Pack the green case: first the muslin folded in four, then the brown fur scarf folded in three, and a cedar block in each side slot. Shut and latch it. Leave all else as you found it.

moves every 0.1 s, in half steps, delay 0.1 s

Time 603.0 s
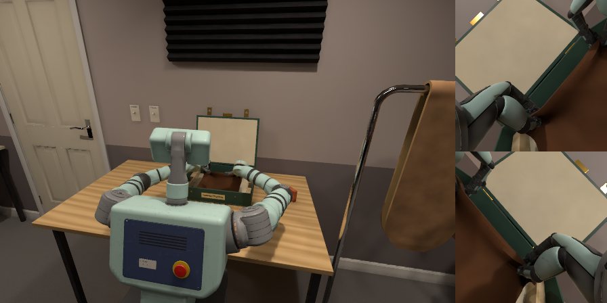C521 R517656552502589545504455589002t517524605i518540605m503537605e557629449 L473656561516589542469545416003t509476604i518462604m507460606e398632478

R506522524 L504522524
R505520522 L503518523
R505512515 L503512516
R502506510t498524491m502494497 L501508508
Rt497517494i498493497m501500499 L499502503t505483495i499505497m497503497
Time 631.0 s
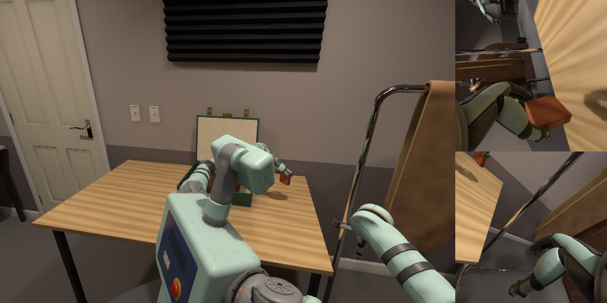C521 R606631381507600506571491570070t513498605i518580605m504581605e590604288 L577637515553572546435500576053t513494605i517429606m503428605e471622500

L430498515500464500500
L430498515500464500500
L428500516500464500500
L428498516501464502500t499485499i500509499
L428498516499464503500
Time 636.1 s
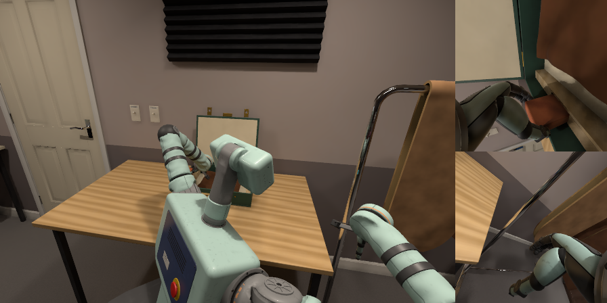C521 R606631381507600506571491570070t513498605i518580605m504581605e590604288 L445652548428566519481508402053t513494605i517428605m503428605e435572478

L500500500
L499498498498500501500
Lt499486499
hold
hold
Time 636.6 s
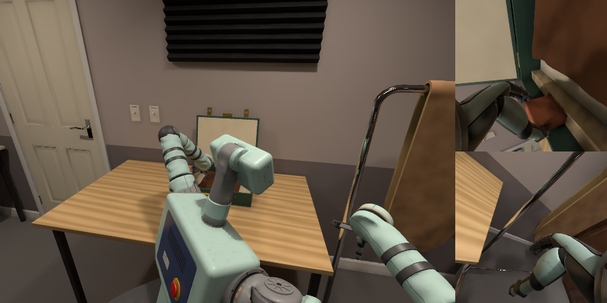C521 R606631381507600506571491570070t513498605i518580605m504581605e590604288 L445653549427567516481503402053t513494605i517428605m503428605e435573479

L499498498497500499500
L500502500
L499508503497500497500
L499514503494500496500
L500516500
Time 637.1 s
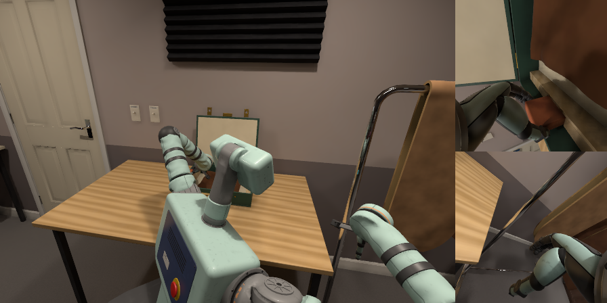C521 R606631381507600506571491570070t513498605i518580605m504581605e590604288 L446655550428568515481501402053t512494605i517428605m503428605e435574479

L500516500499500498500
L499512498
L499504498
hold
hold
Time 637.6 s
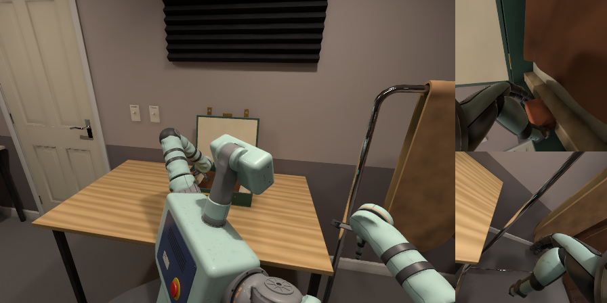C521 R606631381507600506571491570070t513498605i518580605m504581605e590604288 L446660550429569513481500402053t512494604i517428605m503428605e436576481

Lt500489500i500507500m500504500
Lt500496500i500502500m500501500
Lt500501500i500499500m500499500
Lt500501500i500499500m500499500
Lt500502500i500498500m500498500
Lt500502500i500498500m500497500
Lt500505500i500494500m500494500
Lt500505500i500493500m500494500
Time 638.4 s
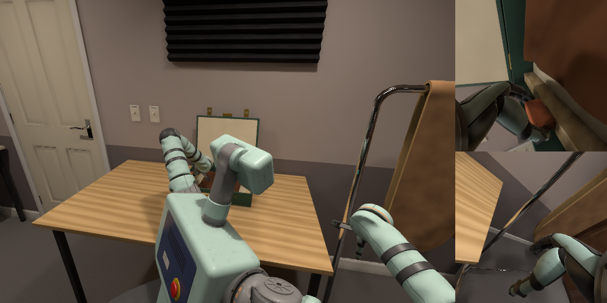C521 R606631381507600506571491570070t513498605i518580605m504581605e590604288 L446660550429569513481500402059t512497605i518426605m503425605e436576481

Li500495500
Lt501502500
hold
L501488497
L501474497
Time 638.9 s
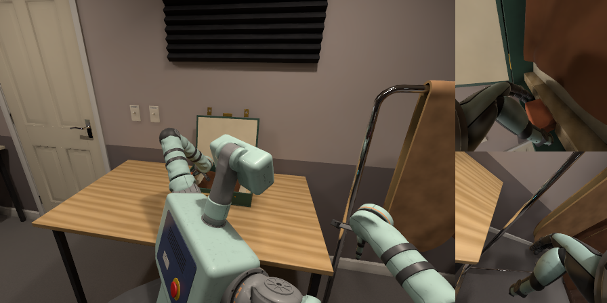C521 R606631381507600506571491570070t513498605i518580605m504581605e590604288 L446659550429569513481500402070t513502604i518419605m503420605e436576481

L503456497
L507444495
L509436496e493480479
L511434495e491482480
L513436494
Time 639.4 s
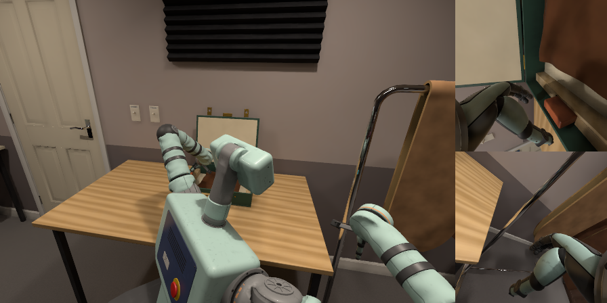C521 R606631381507600506571491570070t513498605i518580605m504581605e590604288 L448646549429569513481500402070t513502604i518419605m503420605e435571476

L511442495
L507456497
L506470498
L504482498
L499492498
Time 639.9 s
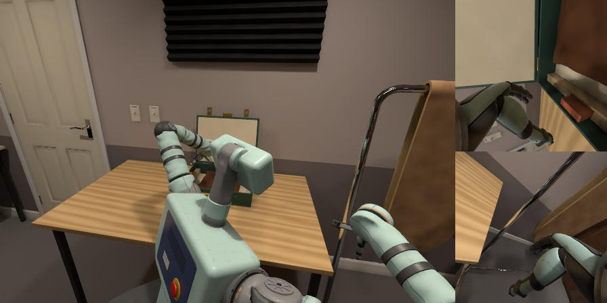C521 R606631381507600506571491570070t513498605i518580605m504581605e590604288 L451635549429569513481500402070t513502604i518419605m503420605e434566472

hold
hold
hold
R497488497 L497490497
R497476497e496482500 L497478497e503480501
R497464497502500499500e491466500 L497466497501500497500e500466504
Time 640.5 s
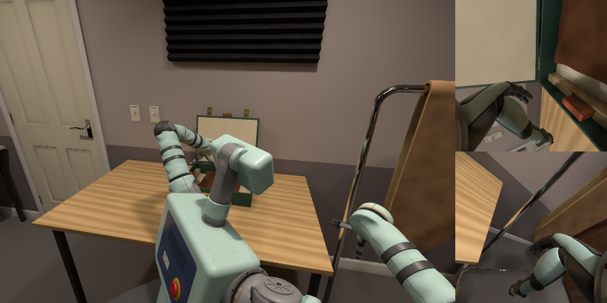C521 R605630381507600506571491570070t513498605i518580605m504581605e590604288 L451634549429569513481500402070t513502604i518419605m503420605e434566471

R496454495e488456498 L496456495e492462508
R496450495e490456502 L496452495e492464508
R497448499499500498500e491454504 L497446499e492462506
R500452500e491456504 L500448500e488466507
R500456500e490458502 L501456497e487470510
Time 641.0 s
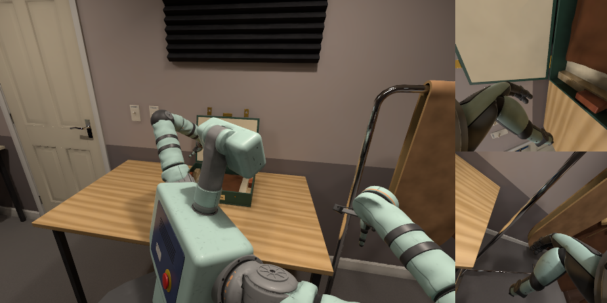C521 R605617380508599506571490570070t513498605i518580605m504581605e587592288 L450620549430570513481500402070t513502604i518419605m503420605e432555471

R499458498e489460500 L499458498e485472511
R498458496e489460500 L499458498e483474512
R498456496e489460500 L498456496e483476512
R499456498e490460502 L498456496e485476511
R499462498e490460502 L499460498e485480511
